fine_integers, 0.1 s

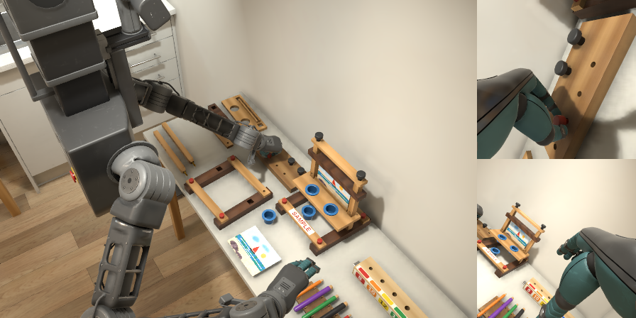R 236 -562 372, 39 14 -91, 86 30 41, 96, tips 15 -12 123, 21 106 124, 4 106 125, -13 107 122. L 605 63 47, 14 40 -91, -94 34 0, 6, tips 15 -31 124, 16 -60 125, 6 -44 73, -10 -40 65. Base. Camera -114 -946 1366, 34 59 -73, 85 -53 -3
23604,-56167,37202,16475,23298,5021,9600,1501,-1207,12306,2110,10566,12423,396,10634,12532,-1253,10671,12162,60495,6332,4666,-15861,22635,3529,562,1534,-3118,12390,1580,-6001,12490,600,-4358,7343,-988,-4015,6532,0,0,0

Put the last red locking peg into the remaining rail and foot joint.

23604,-56164,37181,16475,23298,5020,9600,1492,-1200,12307,2112,10562,12425,393,10631,12533,-1256,10666,12164,60488,6329,4713,-15860,22638,3530,0,1636,-4292,12098,1758,-5004,12209,597,-4340,7086,-988,-4014,6233,-1,-3,1
